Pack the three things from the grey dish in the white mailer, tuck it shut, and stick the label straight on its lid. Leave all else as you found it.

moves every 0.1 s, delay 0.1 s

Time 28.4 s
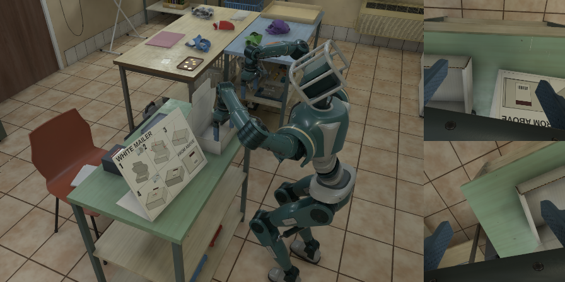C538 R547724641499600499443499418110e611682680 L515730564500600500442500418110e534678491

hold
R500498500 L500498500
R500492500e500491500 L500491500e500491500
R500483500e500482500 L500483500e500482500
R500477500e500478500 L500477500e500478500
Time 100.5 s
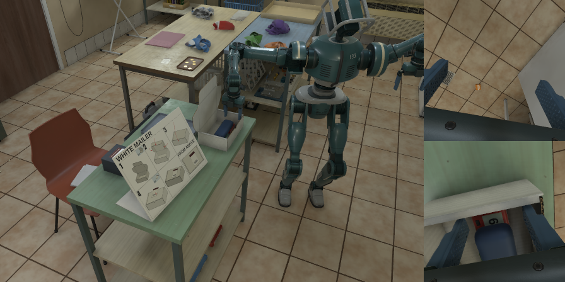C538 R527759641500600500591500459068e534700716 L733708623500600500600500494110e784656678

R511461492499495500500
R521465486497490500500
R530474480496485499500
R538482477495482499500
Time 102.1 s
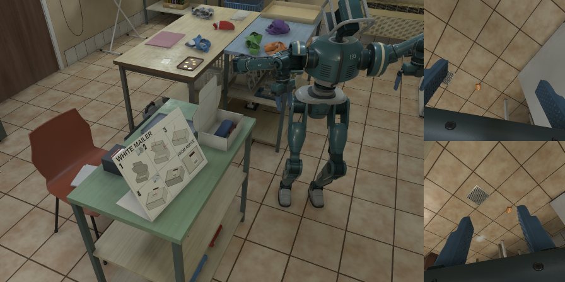C538 R589723605517596479583498556056e538700674 L733708623500600500600500494110e784656678

R520493489497491499500
R514495491498494499500
R507497495499497500500
R502499499499499500500
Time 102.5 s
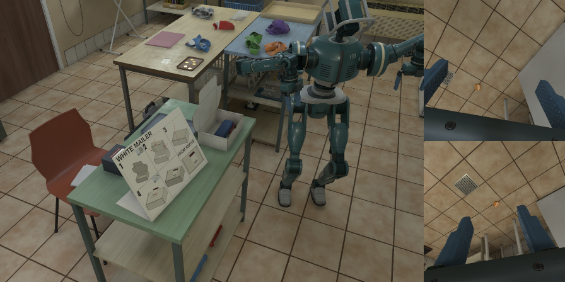C538 R597720600521595477575500566056e541700666 L733708623500600500600500494110e784656678

hold
hold
hold
B501501497
B503503492
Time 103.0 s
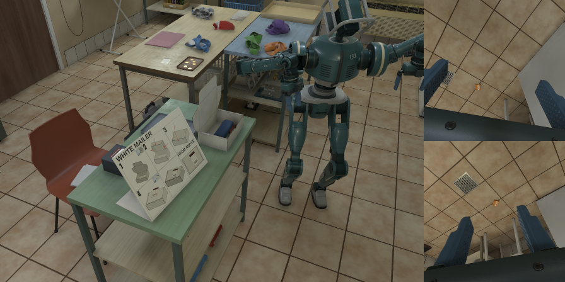C538 R597720600521595477575500567056e542700665 L733708623500600500600500494110e784656678

B506506487
B509509482
B511512476
B514514471
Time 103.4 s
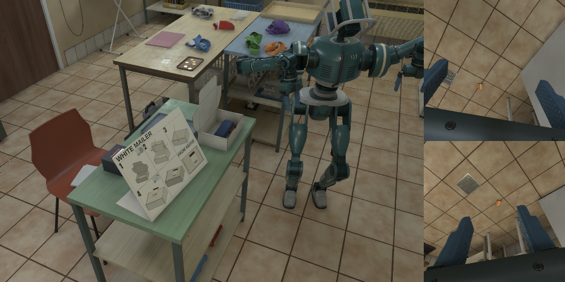C538 R595720601520595476577500564056e542700668 L732708618500600500600500490110e785656671

B516516466
B518517461
B520519456
B523522452
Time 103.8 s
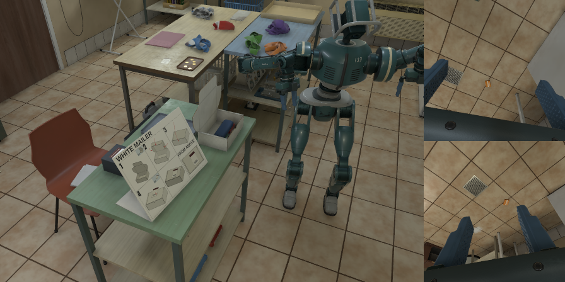C538 R591720601517595474583500555056e545700674 L728708604500600500598500480110e786656651

B525524448
B527526443
B529527439
B530528436
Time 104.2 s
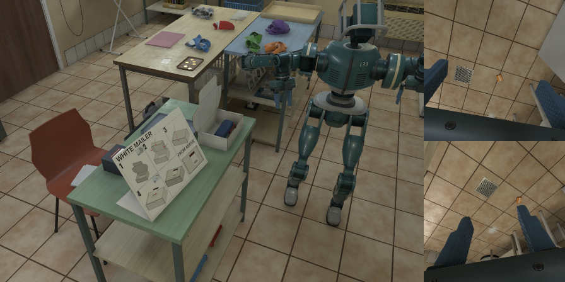C538 R584720604513595471591500541056e550700682 L720708584500600500593500465110e785656621

B532530433
B534532429
B535533427
B536533425
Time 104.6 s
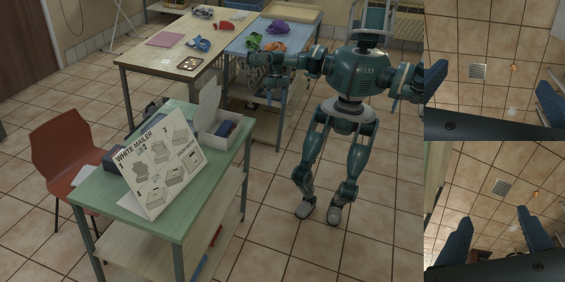C538 R575720608506595469598500521056e559700692 L704708561500600500584500446110e776656583

B538534422
B538535422
B539535420
B539535419
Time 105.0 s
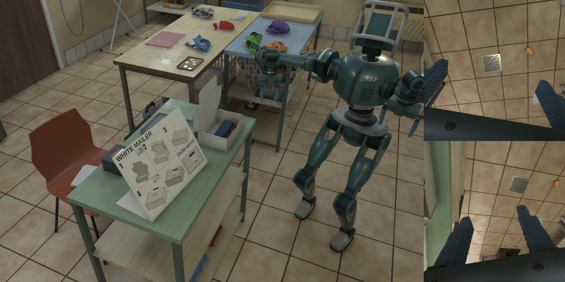C538 R567720615499595469600500498056e571700701 L681708538500600500569500427110e756656543

B540536418
B540536418
B540536417
B539536419
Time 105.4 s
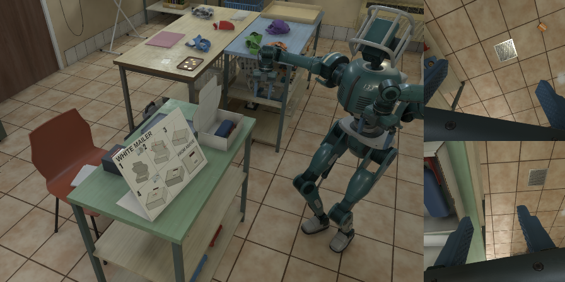C538 R560720625491595470596500472056e585700706 L651708521500600500548500412110e724656507

B539536419
B539535420
B538534422
B536534424
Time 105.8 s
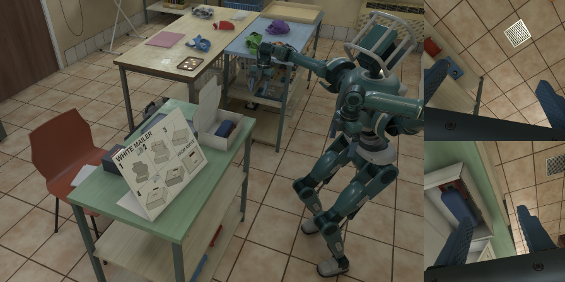C538 R556720635484595473586500449056e601700708 L618708513500600500525500403110e686656481

B535533425
B534532428
B533531431
B532529434
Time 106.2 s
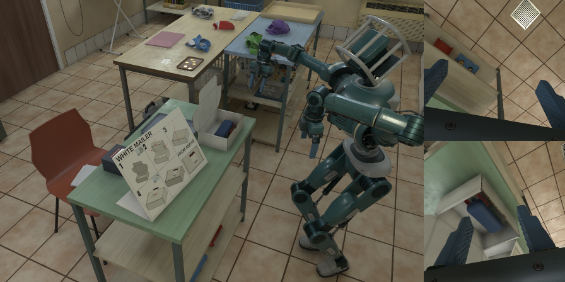C538 R555720646478595478572500431056e615700706 L587708512500600500502500400110e646656466

B530527438
B528526442
B525525446
B523523450
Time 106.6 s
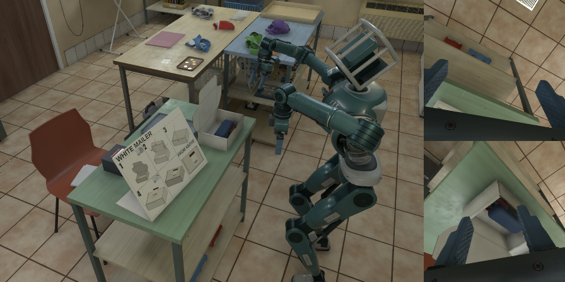C538 R555720655474595482557500418056e627700702 L561708518500600500482500402110e610656460

B521521454
B519519459
B517516464
B515514469
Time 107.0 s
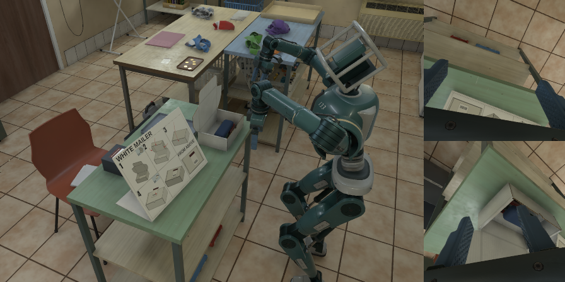C538 R557720661472595486545500411056e635700698 L543708524500600500468500405110e583656461

B512512474
B509510479
B507508484
B505505490
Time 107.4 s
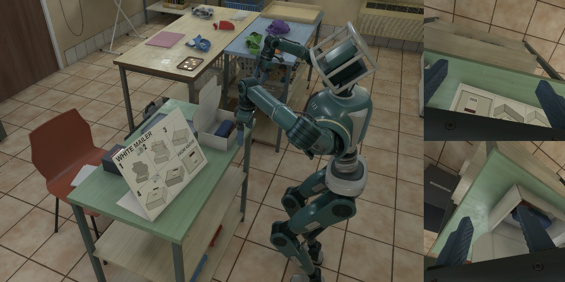C538 R558720665471595488537500407056e639700695 L533708530500600500460500408110e567656463

B502502495
R500500500
hold
hold
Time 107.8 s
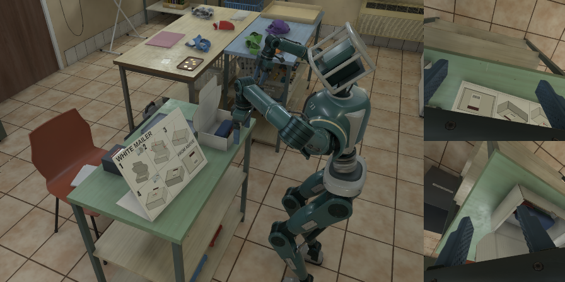C538 R559720666471595489535500406056e640700694 L531708531500600500459500409110e564656464

hold
hold
L501500501501499500500
L502500503503497499500
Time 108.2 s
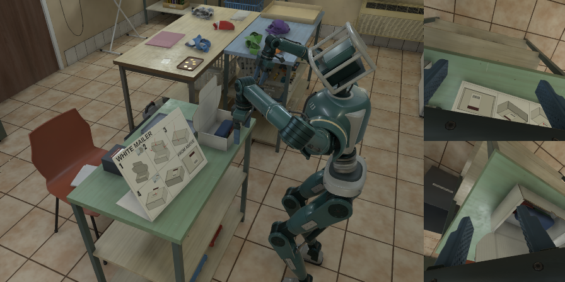C538 R559720666471595489535500406056e640700694 L531708531500600500459500409110e564656464

L503500506507495498500
L504500510510493497500e504503494
L505499513513490495500e506503493
L506496517515487494500e506506491
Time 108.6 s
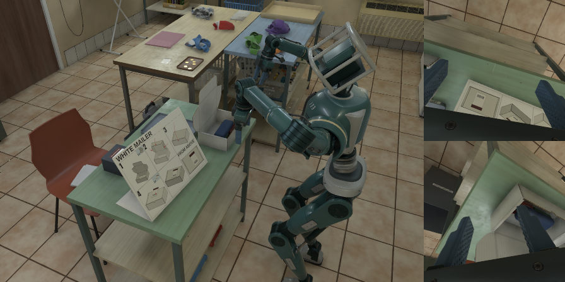C538 R559720666471595489535500406056e640700694 L532708534503599510466510407110e565658462

L506493520518485492500e506509489
L506490522522483490500e507511487
L505485525524480488500e507513485
L503479526526478485500e507515485
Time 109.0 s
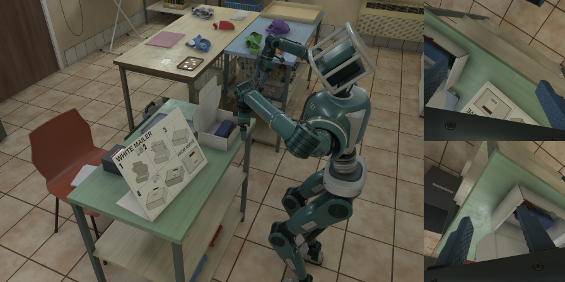C538 R559720666471595489535500406056e640700694 L535705542509592538490539408110e568661457

L500473526528477482500e507517485
L497466525530476478500e506520485
L493459521532475474500e506522485
L487455516533474470500e505525485
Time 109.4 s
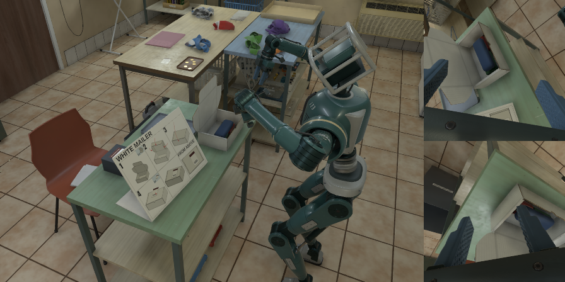C538 R559720666471595489535500406056e640700694 L535693554511564576535569437110e571668450

L481451510535475465500e503527486
L475452502536476461500e502528488
L468456494536478457500e500529490
L463462487536481454500
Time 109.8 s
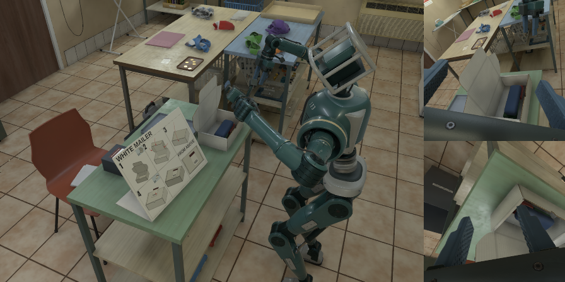C538 R559720666471595489535500406056e640700694 L527672558496514599585553496110e572679445

L458472482535483451500
L455485479535486447500
L455500480535489444500
L458516485532491443500
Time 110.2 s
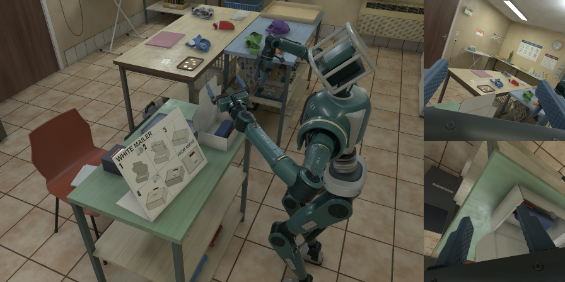C538 R559720666471595489535500406056e640700694 L509659551465476590592472528110e570692442

L463531492529493443500
L470544500527495442500e481528509
L478553507523496442500e480523512
L486557512519495443500e479518514
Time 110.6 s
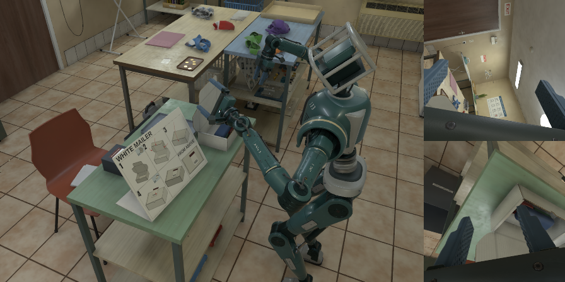C538 R559720666471595489535500406056e640699694 L493671547435484574529404505110e564705445

L493557515514495446500e478514516
L496550514509494453500e478508517
L498542513505494459500e478503518
L503537513502494463500e479500518
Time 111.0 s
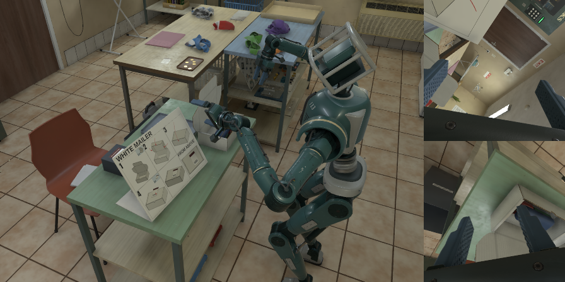C538 R559720666471595489535500406056e640700694 L488695553432524570451415481110e554711452

L509533513499495467500e481496517
L513529512496495469500e481492518
L516525510494495472500e482492518
L519521507492495475500e484490517
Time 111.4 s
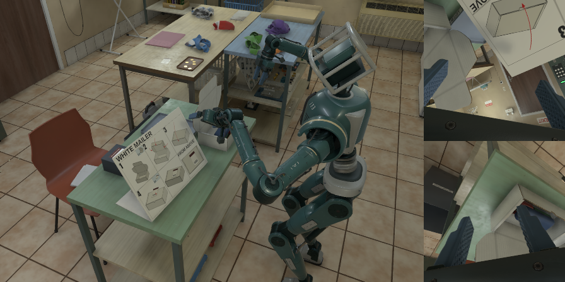C538 R559720666471595489535500406056e640700694 L491710559449557564416452476110e545710460

L519517505491495477500e486486516
L519513502491495480500e488485515
Re501500500 L518510499490495483500e490486514
L517507498490496485500e492488512
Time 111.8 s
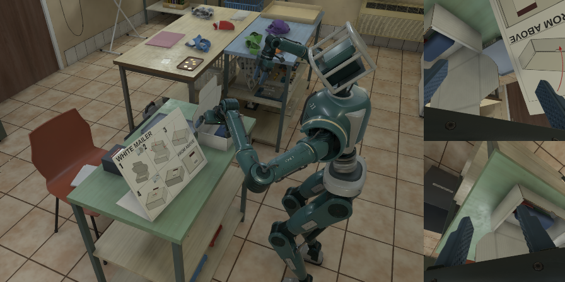C538 R559720666471595489535500406056e640699694 L500718561469579552406481473110e539704467

L515504497490496487500e493487511
L513503496491496490500e494488511
L511501495492496492500e496489508
L509500495493497494500e497492506
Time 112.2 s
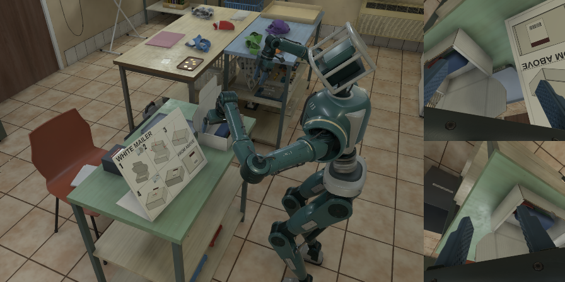C538 R559720666471595489535500406056e640700694 L507721559484592536405496468110e535697472

L506500496495498495500e498492505
L504500498497499497500
L503500499498499499500
hold
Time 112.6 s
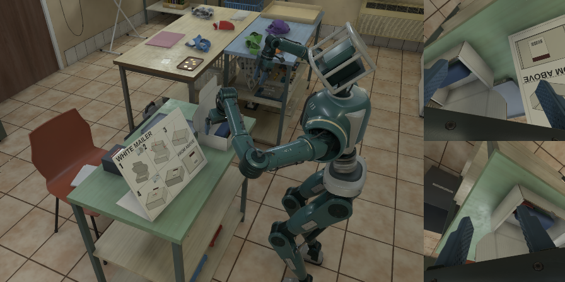C538 R559720666471595489535500406056e640700694 L510721558489595530406500465110e535695474

hold
hold
R490501501499500503500 L493500508503500501460
R479502501498500506500 L486501516506500502460
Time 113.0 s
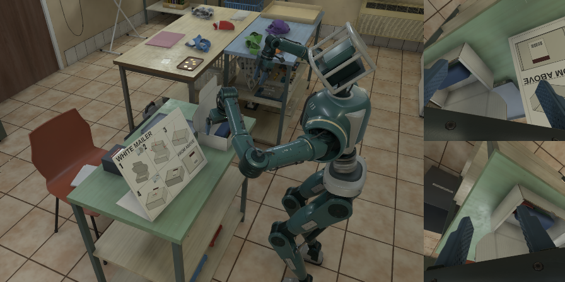C538 R558720666470595489535500406056e640700694 L510721558488595530407500464110e535695474

R467503501497500509500 L479502525508500503460
R459502501496500511500 L475502532511500504460
R451503502495500513500 L470502537513500505467
R447503502494500515500 L467503540514500506500e492509517
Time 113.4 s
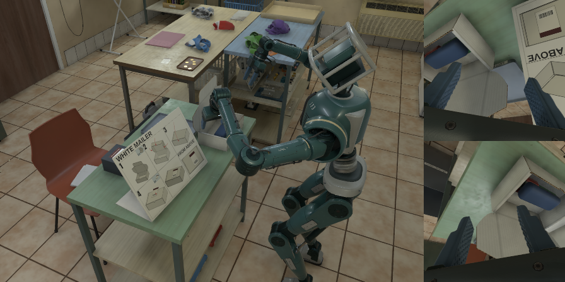C538 R543721666457589484536500407056e634702693 L500722570484589543407500464075e532697479

R451503502495500514500 L469502538514500506500e493507517
R457502502496500513500e482507495 L473501532512500505500
R467501502497500510500 L480501524510500504500
R477501501498500507500 L486500518507500503500
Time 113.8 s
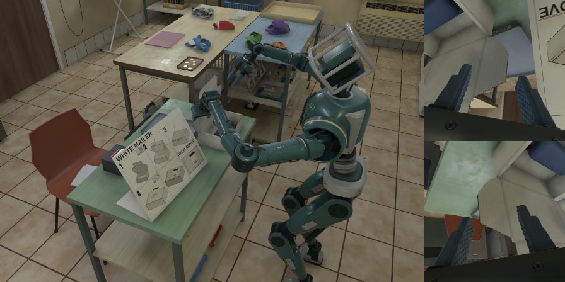C538 R522722667441578477536500407056e625706691 L487722586478578559406501465056e529701487

R488501501499500504500 L492500509504500502500
hold
hold
hold
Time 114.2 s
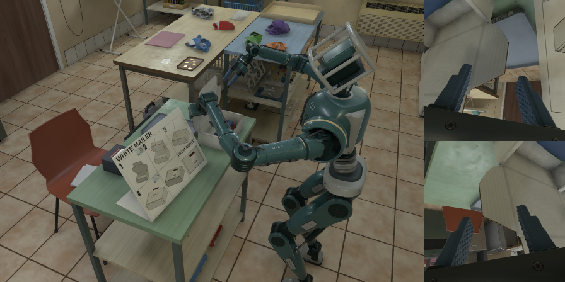C538 R518722667438575476536500407056e623707690 L484722589477574563406500465056e528702489

R496504498 L499505504
R492509497 L497510508
R490512496 L496512510
R490513496 L496513511
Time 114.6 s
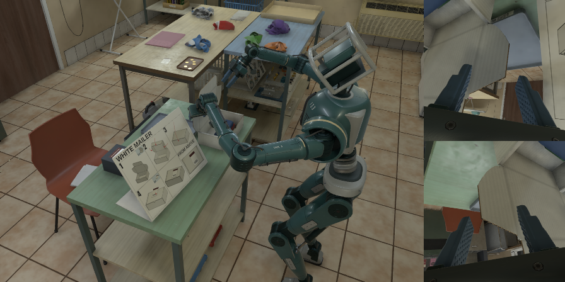C538 R516725666438575476536500407056e621708690 L483725591477574563406500465056e527703491

R490513496 L496513511
R489512497 L496512510
R490511496 L497511509
R493510496500500500460 L498510507500499500460
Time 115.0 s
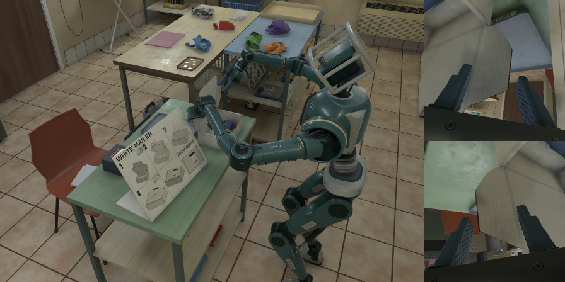C538 R511731664438575476536500407056e618710688 L482730596477574563406500465056e526705495

R500505496500503500460 L503505503500497500460
R506501495500506501460 L508501499500494500460
R510500492500511501460 L512499498500490500460
R510500489500515500467 L514499500500486500463
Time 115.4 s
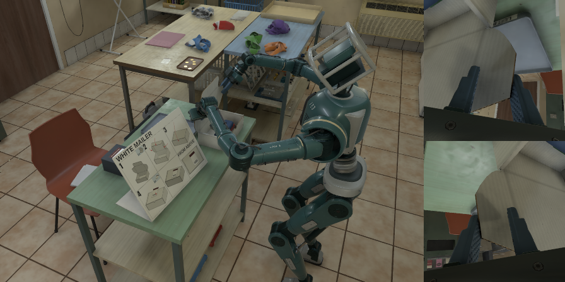C538 R512733663436574481529500404028e618711688 L484733597472575561409501458033e526706495

R508500486500518500500 L515499504500481501500
R506500486500521500500e496494499 L516500506500478501500
R504501488500524500500e489493496 L513500506500476500500
R502501492501526500500 L508499504500474500500
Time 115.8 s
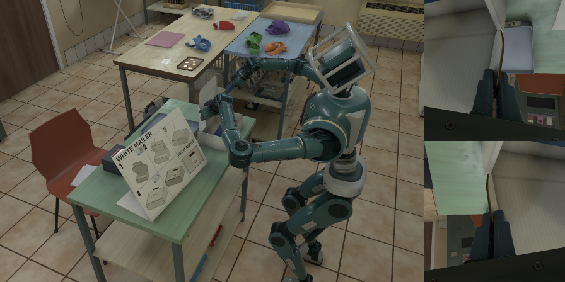C538 R515732656433574498502499400003e619710688 L491732599456574551424500435003e526704497

R500500492501526500500 L506499505500474500500
R499500493501524499500 L505499506499476500500e497493531
R499500494501520499500 L504499506499481500500e499493527
R499500495501515500500 L503499505500486501500e500494521
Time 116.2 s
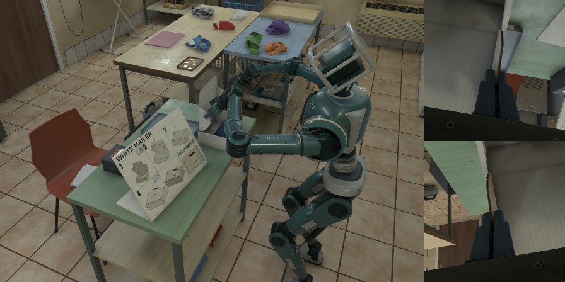C538 R515732651437574522466499406002e610708684 L494732602441575532453501412002e524702509

R499500497501509500500 L502500503499491501500
R499500499501504500500 L501499502499495501500
R502501498503502503500 L503500500501498504500
R505503496504502507500 L507502498503498508500
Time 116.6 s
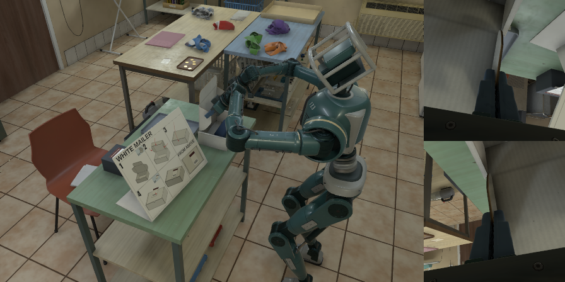C538 R515733650439574530454499411002e605708681 L495733603437574525464501407002e524701515

R509506495506501510500 L509505496504499511500
R511508495507500512500 L510507496505500514500
R511509495508500514500 L511509495506500516500
R511510495508500515500 L512509495506500516500
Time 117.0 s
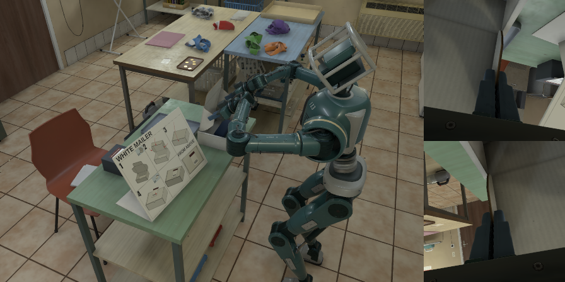C538 R518735648428559537453498412002e608712683 L499735602425559529465502406002e524704513

R511511495508499515500e510515502 L512511495506501516500
R511512495509499515500e509514502 L511512495506501517500
R510512495509499515500 L510512496506501517500e501513501
R508512496508499515500 L509513496506501517500
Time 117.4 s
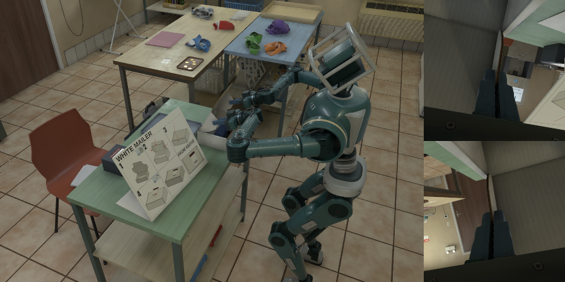C538 R523740646416534542455496411002e614719685 L503740599413535535464504407002e525711510

R507512497508499515500 L508513497505501517500
R506511497508499513500 L507513497504502515500
R505509497507499510500 L506511498504501513500
R503506497505500508518 L505508499503500509500
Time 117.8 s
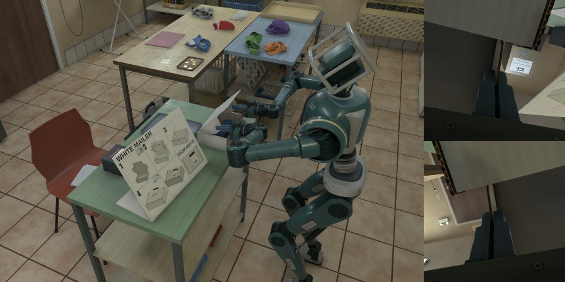C538 R527746645410510543457496410002e617727684 L506745598408511539461503408002e526718511

R501503498503500504500 L503505500501500505500
hold
L499500501500500501500
hold
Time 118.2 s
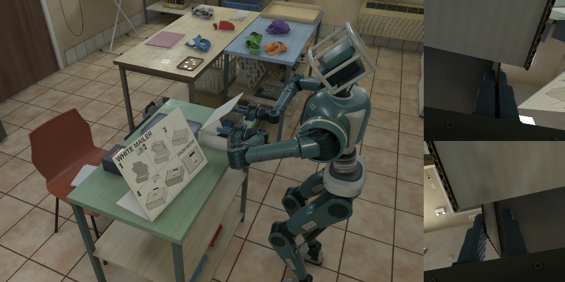C538 R527747644410503543457497410020e618731683 L507747597408504539461503408002e526721512

hold
hold
R510500496e502499501
R521500492500499500500e506499503
R528498495499497497500
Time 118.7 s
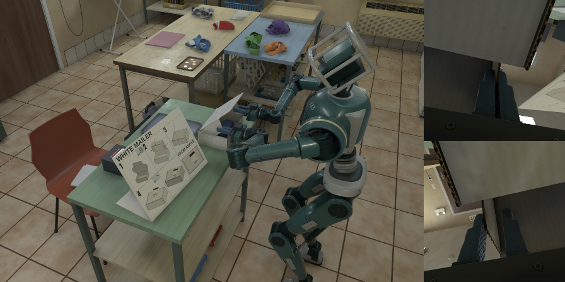C538 R530747643410504543457498410020e618730683 L507747598408504539461503408002e526721512

R527495503499493494500
R518490518498487489500
R511487530497483485540
R507485528498481484540
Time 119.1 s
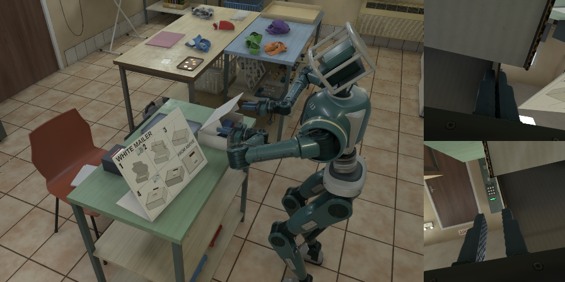C538 R540744648406516529471500404021e632723690 L507747598408504539461503408002e526721512

R504484521499481484540
R501483513499483484540
R498483503501484486540e514473500 Le500500501
R495484497503485487540
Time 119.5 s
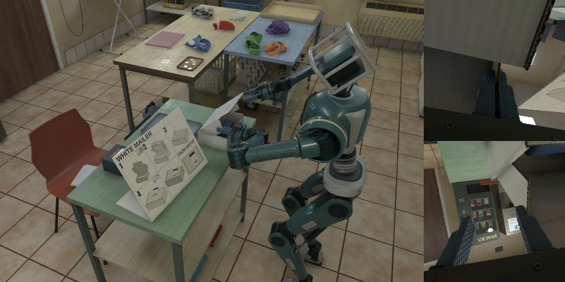C538 R541736656408539503498504400057e655706694 L507747598408504539461503408002e526721512

R495483496503485487540
R495483494503485487540
R495483494504485486500
R495483494505484485500
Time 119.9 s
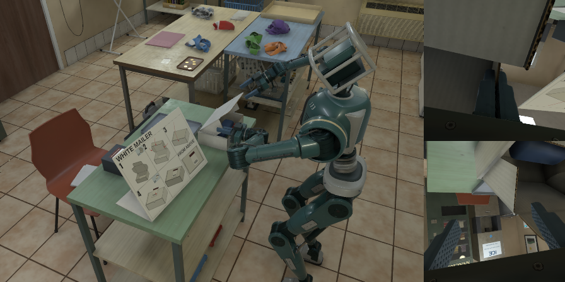C538 R539728654418556486522507403093e653696694 L507747598408504539461503408002e526721512

R495479493505481484500e473487498
R494474492506477480500e462486496
R491475488506476479500e450480490
R486479484505476480500e442476483
